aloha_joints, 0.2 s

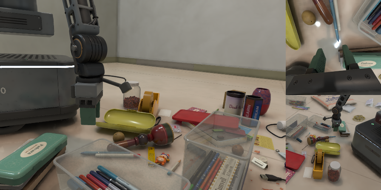R joints 67 80 80 1 20 -42, 241 -426 114, 1 0 -100, -44 -90 -1, 45. Torso joints 21. Camera 130 -930 311, 47 85 -25, 88 -47 5
[1.171, 1.394, 1.396, 0.018, 0.352, -0.732, 0.47, 0.021]

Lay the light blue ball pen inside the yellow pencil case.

[1.196, 1.396, 1.387, -0.004, 0.353, -0.757, 0.47, 0.021]
